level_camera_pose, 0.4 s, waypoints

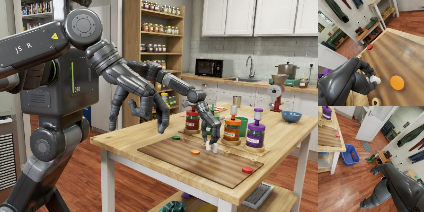R -43 165 544, 0 100 0, 100 0 0, 91, tips 15 -6 124, 24 100 125, 6 100 125, -10 41 66, -21 39 60. L 247 412 1153, 0 100 0, -68 0 73, 15, tips 15 -30 124, 24 -60 126, 6 -60 126, -10 -40 58, -21 -40 53. Base. Camera 480, 1 21 98, 100 -3 0
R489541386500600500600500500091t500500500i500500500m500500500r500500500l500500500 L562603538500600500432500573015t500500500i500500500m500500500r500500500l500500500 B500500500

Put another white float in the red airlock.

Rt499499500m501500500 L559586556500600499420500561000t501490497i499504498m499506498r500500499
